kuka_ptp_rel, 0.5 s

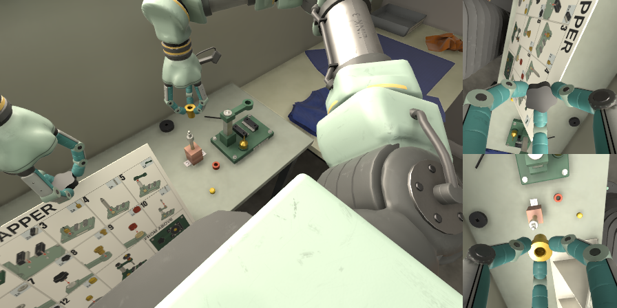R joints 111 47 -113 105 -107 95 65, 486 -259 255, 0 0 -100, -77 64 -1, 24, tips 0 -20 146, 18 10 146, -16 10 146. L joints 93 19 -73 112 -130 134 93, 408 47 322, 0 0 -100, 67 74 0, 31, tips 0 24 146, 21 -12 146, -20 -11 146. Torso joints 486. Base. Head -42 54. Camera 80 -44 652, 43 -40 -81, -67 -74 1

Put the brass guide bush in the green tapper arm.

R: PTP_REL {A1 0.09, A2 -0.06, A3 0.03, A4 0.22, A5 -0.04, A6 0.06, A7 0.25}
R: GRIP(9.1)
L: PTP_REL {A1 -0.03, A2 0.19, A3 0.12, A4 0.29, A5 0.03, A6 0.03, A7 0.09}
L: GRIP(15.8)
SET_base({forward 8.1, left -75.6, turn_left 0.00})
